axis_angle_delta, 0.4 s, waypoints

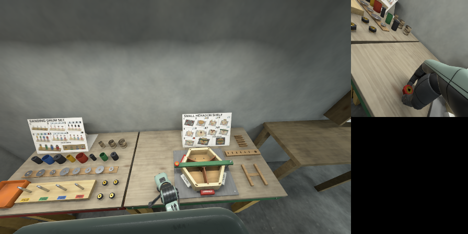R -43 362 21, 0 1 -100, -33 94 1, 13, tips 20 33 149, 20 79 150, 8 52 90, -13 48 80. Base. Head 86 42. Camera 36 83 902, 5 74 -67, 100 -7 0

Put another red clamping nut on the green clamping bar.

position: 0.0 -0.1 0.0; gripper: 0.0; thumb: 0.1 1.5 -0.5; index: 0.2 -1.4 -0.5; middle: 0.0 0.0 -0.6; ring: 0.0 0.0 -0.6
base: 0.0 0.0 0.0
head: -0.1 0.0
